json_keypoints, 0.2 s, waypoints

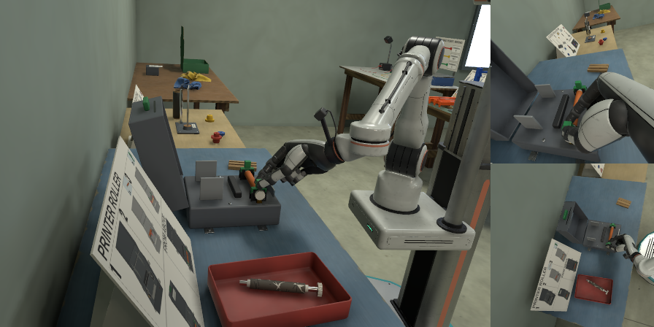R 591 266 117, 75 8 -66, 5 -100 -7, 0, tips 22 52 176, 23 78 177, 9 62 95, -14 58 83, -30 58 75. Camera 756 1184 527, -12 -92 -37, -99 10 7
{"arm": {"points": [501.0, 255.6, 195.7, 590.2, 275.5, 117.3, 591.2, 255.6, 116.0], "thumb": [21.7, 51.9, 175.6], "index": [23.0, 78.1, 177.5], "middle": [9.3, 62.0, 94.6], "ring": [-13.7, 57.9, 83.4], "little": [-30.4, 57.6, 75.5]}}

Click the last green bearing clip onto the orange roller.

{"arm": {"points": [501.3, 255.7, 187.5, 590.2, 275.6, 108.8, 591.2, 255.4, 107.5], "thumb": [25.7, 84.6, 162.0], "index": [29.2, 45.8, 162.0], "middle": [9.3, 62.0, 90.5], "ring": [-13.7, 58.7, 80.8], "little": [-30.4, 58.6, 72.5]}}
